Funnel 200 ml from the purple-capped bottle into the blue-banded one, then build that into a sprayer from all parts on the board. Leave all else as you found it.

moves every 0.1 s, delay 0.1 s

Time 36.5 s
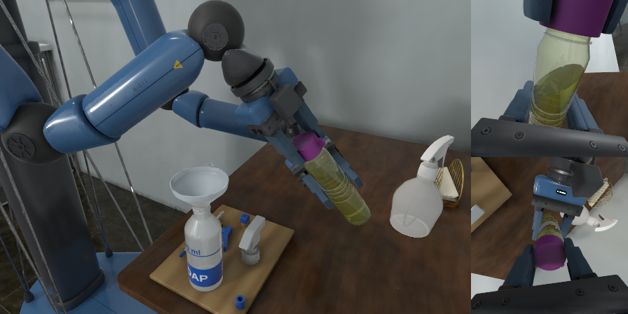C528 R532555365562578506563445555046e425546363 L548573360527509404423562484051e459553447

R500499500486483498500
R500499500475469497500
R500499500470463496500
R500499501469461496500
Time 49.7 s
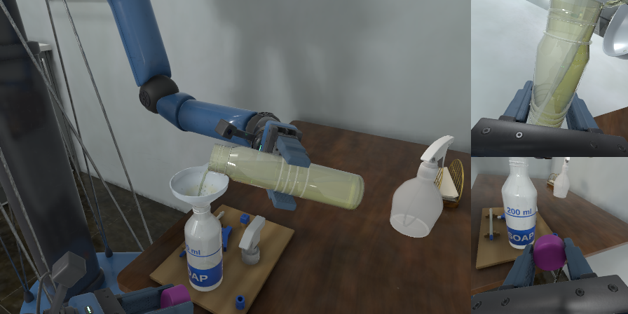C528 R483593323580528552559468426046e389557354 L520551333506488401478597487051e454554442

hold
L500498500500500499500
hold
L499499501500500499500
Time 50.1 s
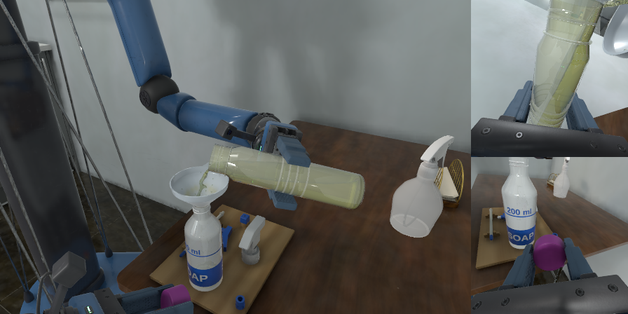C528 R483593323580528552559468426046e389557354 L520551333506487401479597486051e454554441

L499499501
hold
L500498500500500499500
hold
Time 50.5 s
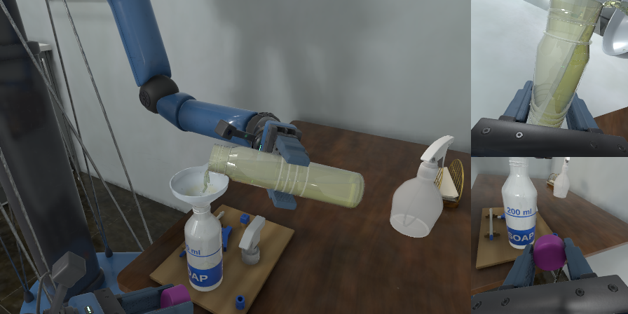C528 R483593323580528552559468426046e389557354 L520551333506487401480597486051e454554442

hold
hold
L499499500500500499500
hold
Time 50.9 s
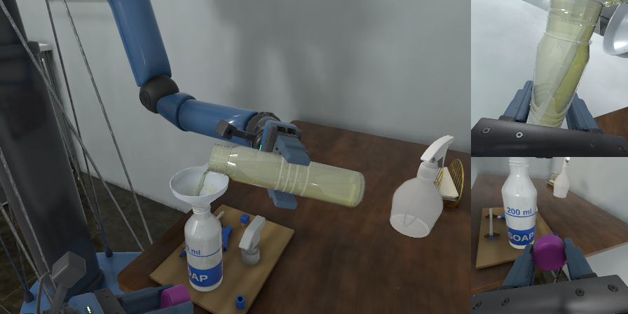C528 R483593323580528552559468426046e389557354 L520550333506487401481597486051e454554441

hold
hold
hold
hold
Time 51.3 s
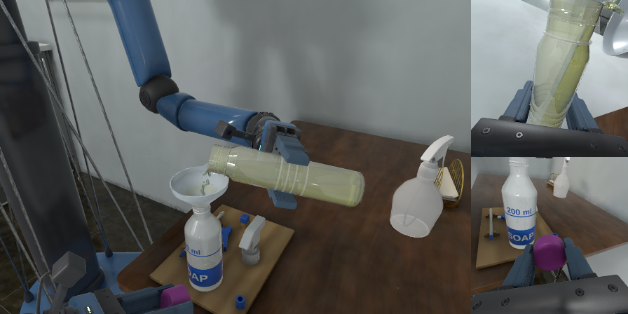C528 R483593323580528552559468426046e389557354 L520550333506487401481597486051e454554441

hold
L500498500499500499500
hold
hold
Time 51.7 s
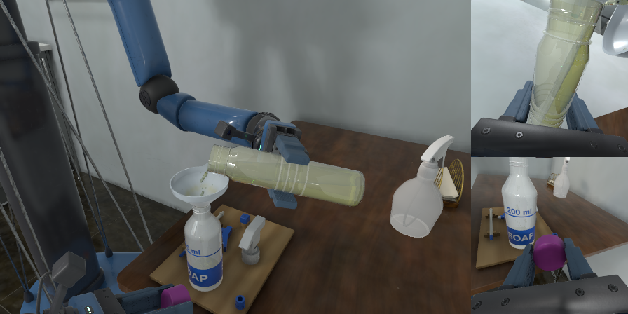C528 R483593323580528552559468426046e389557354 L520550333506486401482597486051e454554441

hold
L499499501500500499500
hold
hold
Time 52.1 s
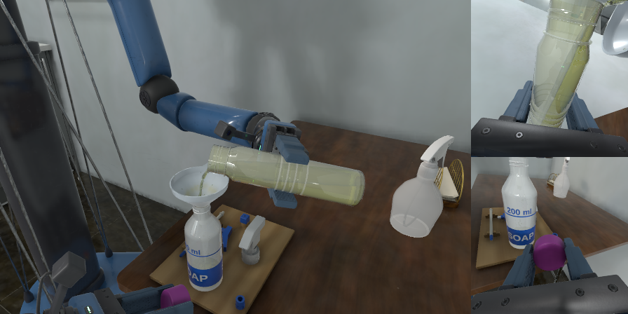C528 R483593323580528552559468426046e389557354 L520550333505486401483597486051e454554441

L500498500
L500498500500500499500
hold
hold
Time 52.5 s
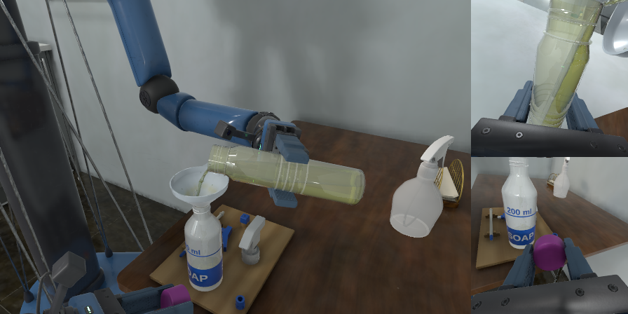C528 R483593323580528552559468426046e389557354 L520550333505486401484598486051e454554441

hold
L500499500500500499500
hold
L499498500
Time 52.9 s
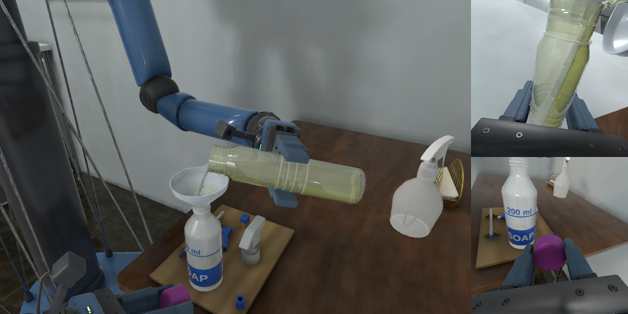C528 R483593323580528552559468426046e389557354 L520550333505486401484598486051e454554441

L499498501500500499500
hold
hold
hold
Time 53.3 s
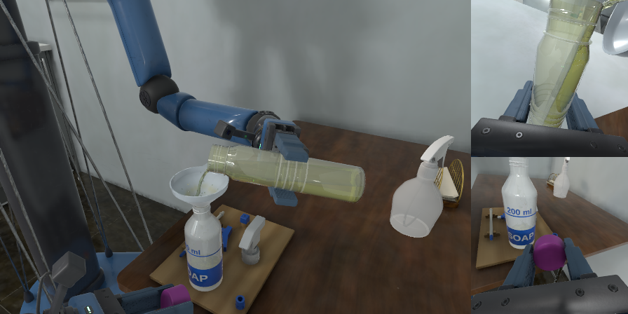C528 R483593323580528552559468426046e389557354 L520549333505486401485598486051e454554442

L500499500499500499500
hold
hold
L499499500
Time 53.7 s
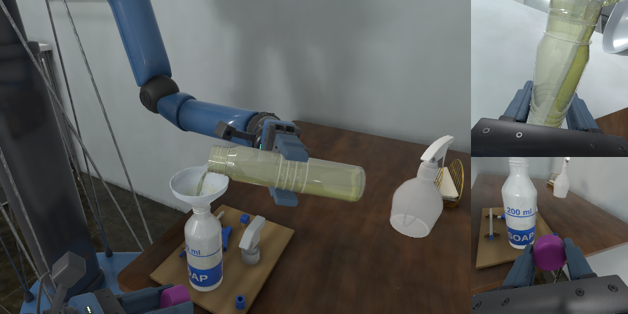C528 R483593323580528552559468426046e389557354 L520549333505485401486598485051e454554441

L499499500500500499500
hold
L500498500
L500498500500500499500
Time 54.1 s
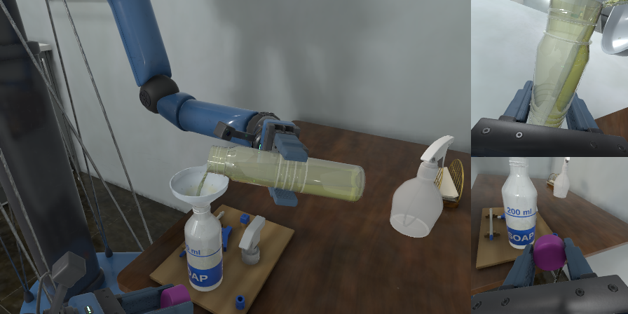C528 R483593323580528552559468426046e389557354 L519549333505485401487598485051e454554441

hold
hold
hold
L499499501500500499500
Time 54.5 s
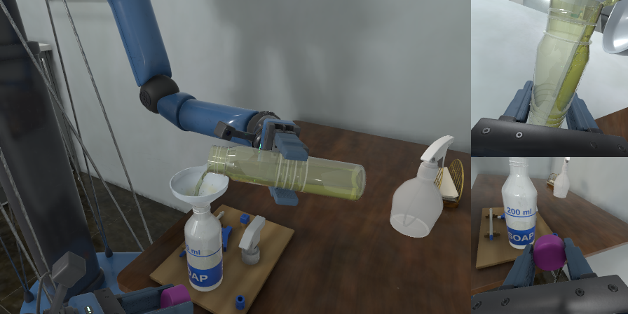C528 R483593323580528552559468426046e389557354 L520549333505485401487598485051e454554441

hold
L500499500
hold
L500498500500500499500
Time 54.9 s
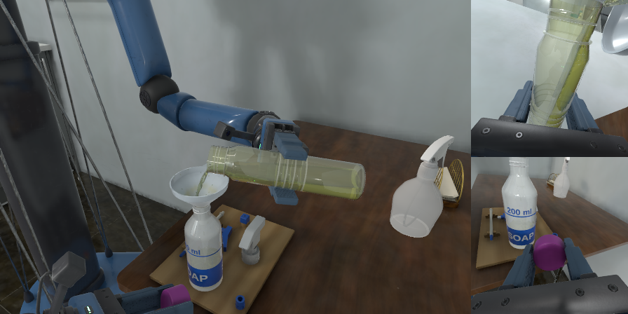C528 R483593323580528552559468426046e389557354 L519549333505485401488598485051e454554441

hold
hold
hold
L499499500500500499500
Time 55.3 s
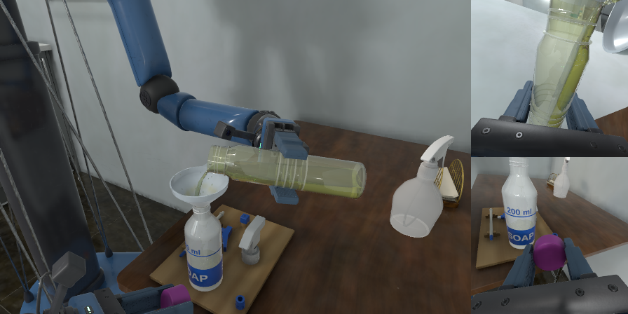C528 R483593323580528552559468426046e389557354 L519549333505485401489598485051e454554441

hold
hold
hold
L500499501499500499500
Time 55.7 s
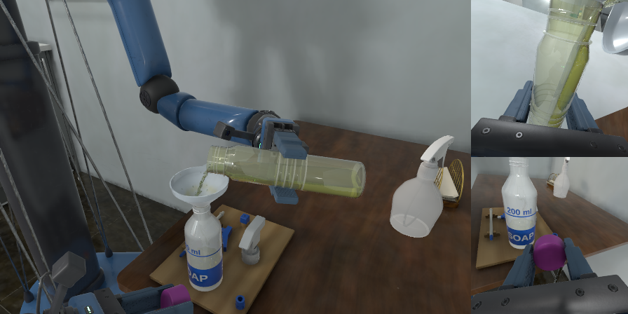C528 R483593323580528552559468426046e389557354 L519549333504485401490598485051e454554441

hold
L500498500
hold
L499499500500500499500
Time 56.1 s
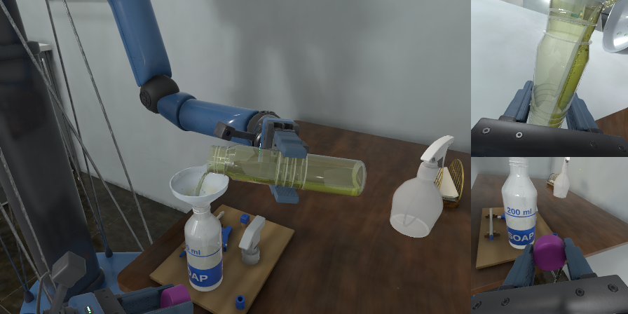C528 R483593323580528552559468426046e389557354 L519548333504485401490598484051e454554441

hold
hold
hold
L500499500500500499500
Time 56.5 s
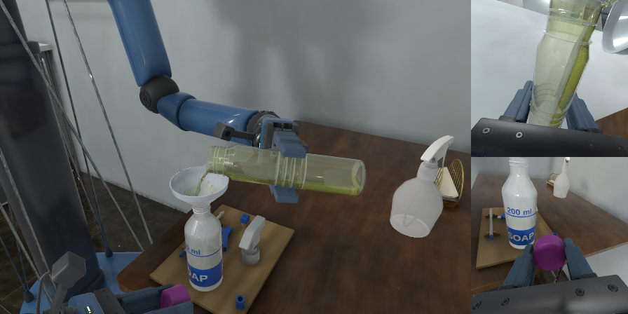C528 R483593323580528552559468426046e389557354 L519548333504484401491598484051e454554441

hold
hold
hold
hold
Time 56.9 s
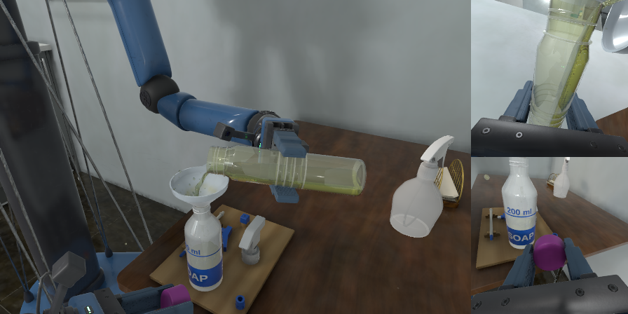C528 R483593323580528552559468426046e389557354 L519548333504484401492598484050e454554441

hold
hold
L499499500
hold
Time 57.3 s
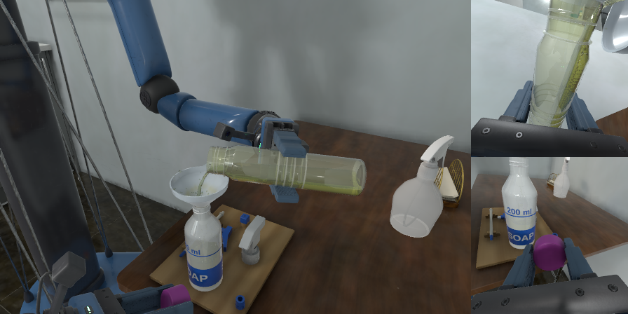C528 R483593323580528552559468426046e389557354 L519548333504484401492598484050e454554441

L500499501500500499500
L500499501
hold
L499499500
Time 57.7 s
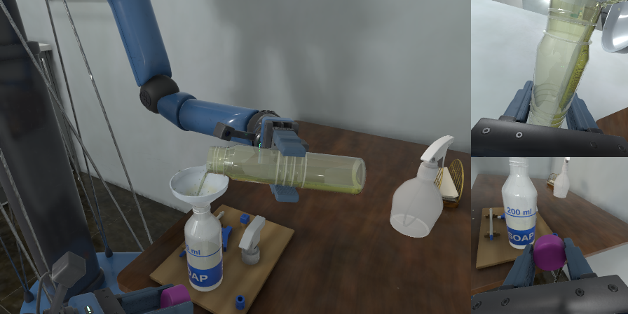C528 R483593323580528552559468426046e389557354 L519548334504484401493598484050e454554441

L499499500500500499500
hold
L500499500
hold
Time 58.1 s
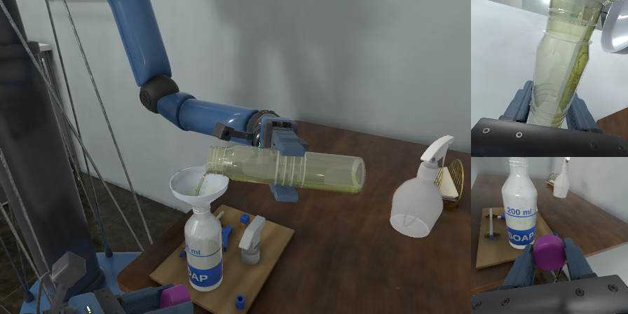C528 R483593323580528552559468426046e389557354 L519548334504484401494599484050e454554441

L500499500500500499500
hold
hold
L499499500
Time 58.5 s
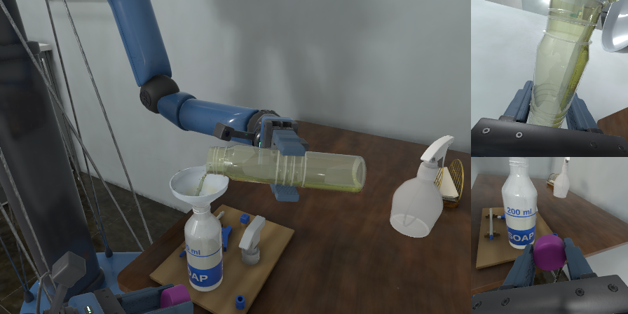C528 R483593323580528552559468426046e389557354 L519548334504484401495599484050e454554441

L499498500
L500499501500500499500
L500499501
hold
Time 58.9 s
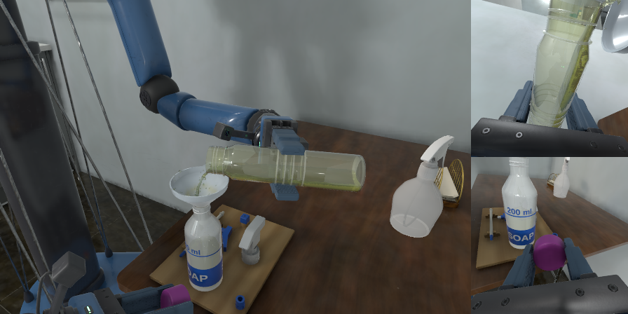C528 R483593323580528552559468426046e389557354 L519548334504484401495599484050e454554441

hold
L499499500499500499500
hold
hold
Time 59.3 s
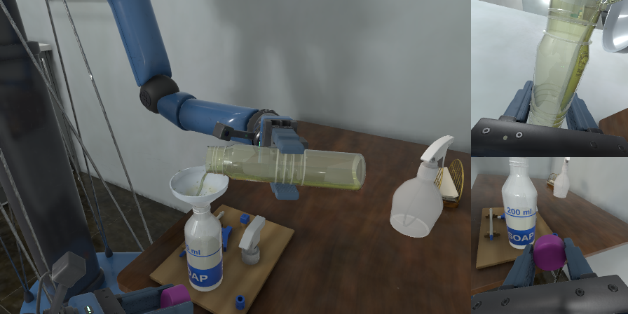C528 R483593323580528552559468426046e389557354 L519547334503484401496599483050e454554441

hold
hold
hold
hold
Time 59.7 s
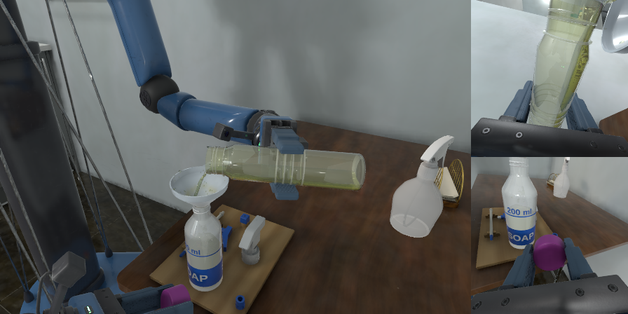C528 R483593323580528552559468426046e389557354 L519547334503484401496599483050e454554441

hold
hold
hold
hold
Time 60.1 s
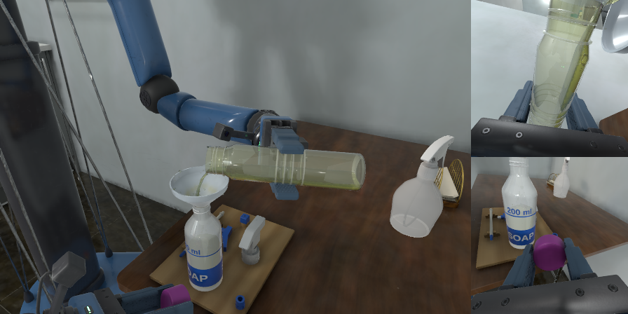C528 R483593323580528552559468426046e389557354 L519547334503484401496599483050e454554441

hold
hold
hold
L501502500501500504500
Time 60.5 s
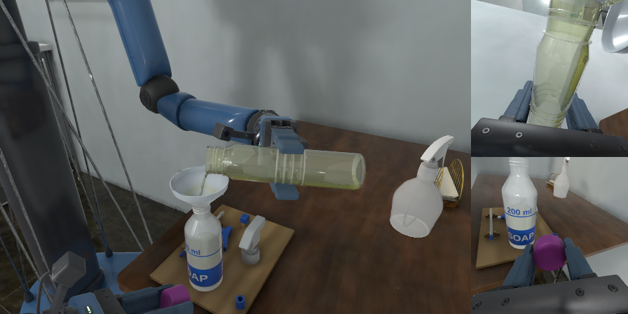C528 R483593323580528552559468426046e389557354 L519547334503484401496599483050e454554441

L501505500501500508500
L501506500501500510500
L501506500502500511500
L500505500502500509500
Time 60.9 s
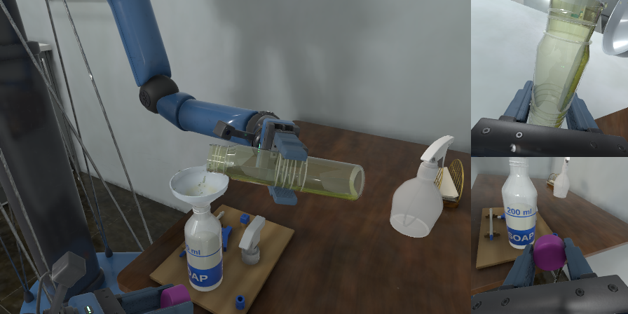C528 R483593323580528552559468426046e389557354 L519550334505486401484598485050e454554442

R500499501 L500504500501500507500
R505496503497497499500 L500504500501500507500
R511492505493494497500 L500505500501500509500
R517488507490492495500 L499505500501500510500
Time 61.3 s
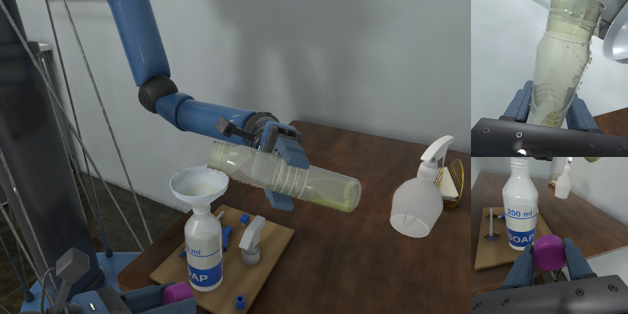C528 R486591324579529554562463430046e390556352 L519552334507489401470594488050e453554442

R520487509488490494500 L499506501501500510500
R520486509487489493500 L498506501501500510500
R519486510487489493500 L498505500502500510500
R518486509487489493500 L497505500502500510500
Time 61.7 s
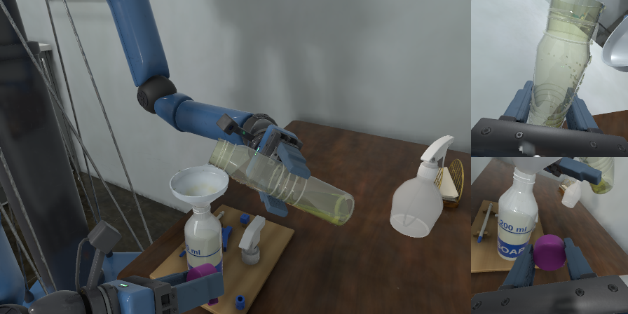C528 R494586327573532560567447447046e395555349 L519555334508492401457590489050e452555443

R516487509487489493500 L497505501501500510500
R514488509487489494500 L496504501501500510500
R512488508486489494500 L497503501501500510500
R511489508486488493500 L501505504501499511500
